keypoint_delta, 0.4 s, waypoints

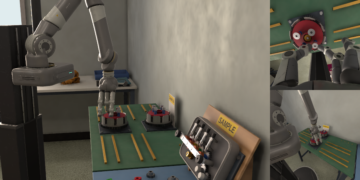R -141 471 1659, 0 100 0, -13 0 -99, 16, tips 0 -21 175, 30 95 176, 0 18 177, -30 95 176. Base. Camera 594, 0 22 98, 100 1 0

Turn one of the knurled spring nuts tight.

R504489500499500505500500494t500496500i500500500m500502500r500500500 B500500500
